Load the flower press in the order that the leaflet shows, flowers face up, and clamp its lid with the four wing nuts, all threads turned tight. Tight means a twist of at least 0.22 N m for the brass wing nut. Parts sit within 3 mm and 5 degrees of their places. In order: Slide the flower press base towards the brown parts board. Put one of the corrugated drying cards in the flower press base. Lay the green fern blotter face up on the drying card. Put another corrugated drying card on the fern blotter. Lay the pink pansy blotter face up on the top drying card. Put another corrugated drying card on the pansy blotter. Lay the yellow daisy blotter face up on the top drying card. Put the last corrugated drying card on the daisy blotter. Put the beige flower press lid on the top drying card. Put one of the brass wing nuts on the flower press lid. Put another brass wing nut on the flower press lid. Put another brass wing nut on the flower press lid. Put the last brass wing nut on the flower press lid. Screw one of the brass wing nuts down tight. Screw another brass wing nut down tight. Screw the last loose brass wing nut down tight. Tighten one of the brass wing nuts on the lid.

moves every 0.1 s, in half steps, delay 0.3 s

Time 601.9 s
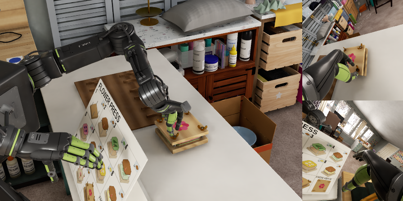C533 R456651419543590503590457505096t515488623i521606624m504607625r487607622l472605602e352620370 L517697510500600500445500416010t515471624i515435625m507456574r490460566l479461559e477635560

L496500499500608500500e467504589
L496500499498612501500
L496500499498612501500
L497500499500610500500i500502500e453526586
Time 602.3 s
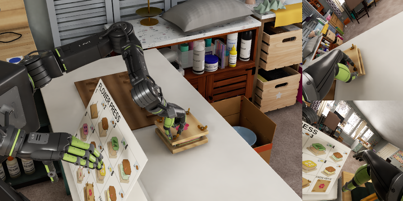C533 R456651419543590503590457505096t515488623i521606624m504607625r487607622l472605602e352620370 L517700510500600500410500456011t515471624i515434626m507456574r490460566l479461559e473636572

L497498499499600498500
L497498499498590501500
L498500501500582500500i500502499
L498498501499578498500
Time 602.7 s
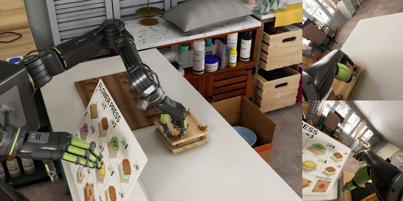C533 R456651419543590503590457505096t515488623i521606624m504607625r487607622l472605602e352620370 L517700510500600500409500541010t515471624i515434626m507456574r490460566l479461559e464641589

L498498501499574498500i500502499e496504506
L498498501499574498500
L498496501500578500500e516520484
L498498501500580500500i500502500e525534475
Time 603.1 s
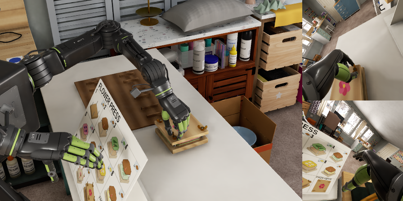C533 R456651419543590503590457505096t515488623i521606624m504607625r487607622l472605602e352620370 L517700510500600500446500584010t515471624i515435625m507456574r490460566l479461559e461644593

L498498501502586499500e533534461
L498498501502598499500
L498498501502606499500
L498498501500610500500
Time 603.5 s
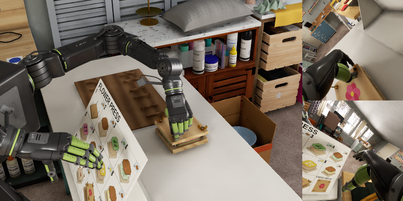C533 R456651419543590503590457505096t515488623i521606624m504607625r487607622l472605602e352620370 L517700510500600500505500600010t515471624i515435626m507456574r490460566l479461559e466649588

L498494501500578500500
L498486501500508500500e505490490
L496480501502452499500
L497474503502432499500
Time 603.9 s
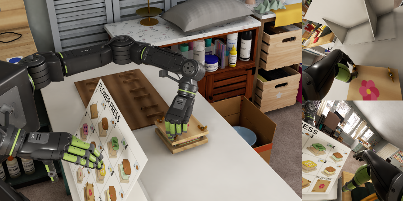C533 R456651419543590503590457505096t515488623i521606624m504607625r487607622l472605602e352620370 L517700510500600499562501578010t516472625i515436626m507456574r490460566l479461559e475652572

L497478503500438500500i500499500
L499480503497456499500
L496484506499460498500
L493482511500446500500i500499500
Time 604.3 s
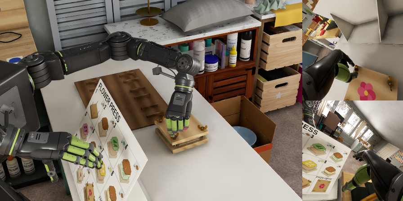C533 R456651419543590503590457505096t515488623i521606624m504607625r487607622l472605602e352620370 L516695510500600500523500597010t515471624i515436625m507456574r490460566l479461559e470650582

L491482516498428501500e457488555
L488486521497418499500
L486490520498414501500
L487494517498414501500
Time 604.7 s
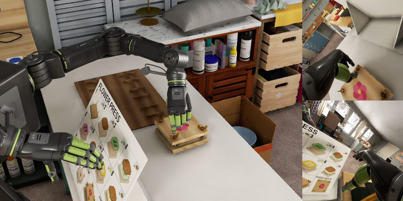C533 R456651419543590503590457505096t515488623i521606624m504607625r487607622l472605602e352620370 L516692512500600500486500599010t515471624i515436625m507456574r490460566l479461559e463648591

L489496516500412500500
L489496518500410500500
L490496520501410502500
L492496520500408500500
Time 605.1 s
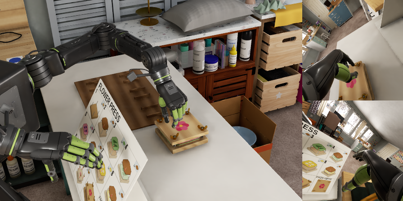C533 R456651419543590503590457505096t515488623i521606624m504607625r487607622l472605602e352620370 L513691517501600500430500571010t515471624i515436625m507456574r490460566l479461559e456648599

L492498520500408500500e526484472
L492498520501408502500e534478463
L490498520503408501500e540474450
L490498520503406501500e541472446
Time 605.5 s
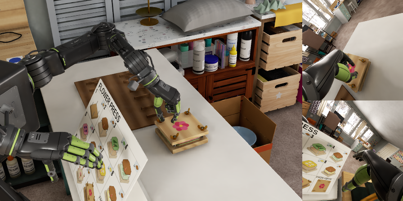C533 R456651419543590503590457505096t515488623i521606624m504607625r487607622l472605602e352620370 L512691521500600499401501511010t515471624i515436625m507456574r490460566l479461559e458647597

L491498522503406501500e540478444
L491498522503406501500e538480443
L490500520501408502500e529468444
L488498521501408502500e521452444
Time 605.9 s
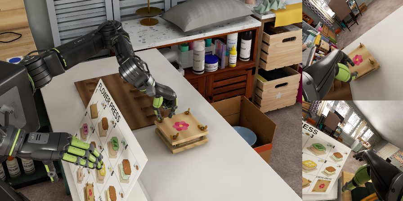C533 R456651419543590503590457505096t515488623i521606624m504607625r487607622l472605602e352620370 L510691526501600499421500439010t515471624i515436625m507456574r490460566l479461559e466642587

L489496523501406502500e515452451
L489496523501408502500e512456454
L490500520501412502500e509476465
L491508518500426500500e509494476
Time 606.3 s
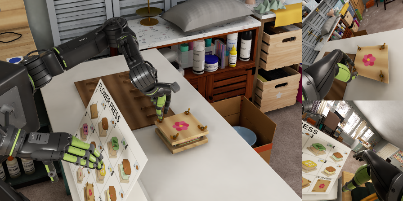C533 R456651419543590503590457505096t515488623i521606624m504607625r487607622l472605602e352620370 L508691531501600499477499403010t515471624i515436625m507456574r490460566l479461559e470634576

L492516515500444500500e505494484
L494516508500466500500
L497512503500484500500
L499508503
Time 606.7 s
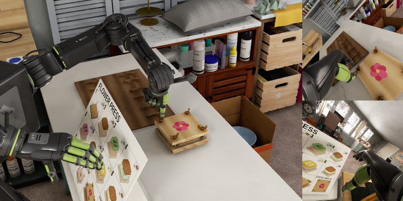C533 R456651419543590503590457505096t515488623i521606624m504607625r487607622l472605602e352620370 L506694534501600500523499403010t515471624i515436625m507456574r490460566l479461559e472630571

L498502501
hold
hold
hold
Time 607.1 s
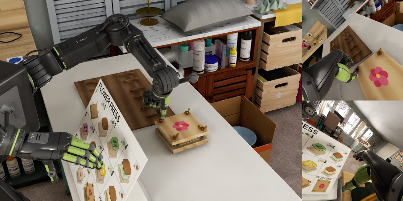C533 R456651419543590503590457505096t515488623i521606624m504607625r487607622l472605602e352620370 L506696534501600500530499405010t515471624i515436625m507456574r490460566l479461559e472631570

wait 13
Lt500496500i503504500
hold
Lt501497500i503503500
Li503501500
hold
hold
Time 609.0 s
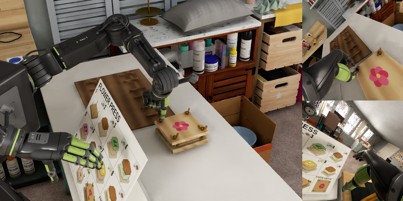C533 R456651419543590503590457505096t515488623i521606624m504607625r487607622l472605602e352620370 L506696534501600500530499405005t515468624i518439625m506456574r490460566l479461559e472631571

hold
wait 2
L494508502501498502500
L490518501501504502500
L491516503500536500500
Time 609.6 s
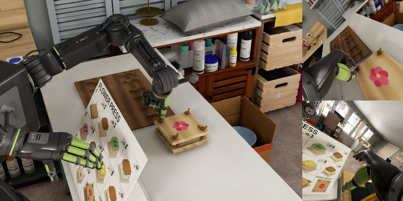C533 R456651419543590503590457505096t515488623i521606624m504607625r487607622l472605602e352620370 L506696534501600500530499405004t516467624i521439625m506456574r490460566l479461559e472631571

L495506504500570500500
L498500501500586500500e481492536
L498498501500590500500
L499498503500590500500
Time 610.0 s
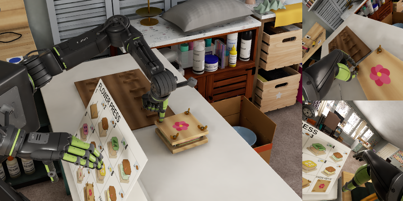C533 R456651419543590503590457505096t515488623i521606624m504607625r487607622l472605602e352620370 L505699535500600500513500401004t516467624i521439625m506456574r490460566l479461559e471632574

L501500502500588500500t498499500
L500500500500580500500t496498500i501502500
L499500498500570500500t495497499i501503499e465540560
L499502498500550500500t494497499i502504499
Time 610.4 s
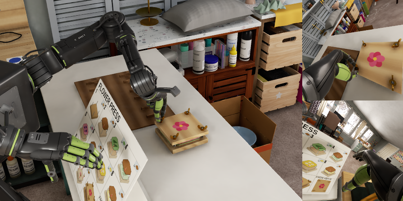C533 R456651419543590503590457505096t515488623i521606624m504607625r487607622l472605602e352620370 L505699535500600500442500418006t518468625i520438626m506456574r490460566l479461559e465633585

L500504500500532500500t494497498i501506498
L499502498500516500500t494497498i501507498
hold
L497502499
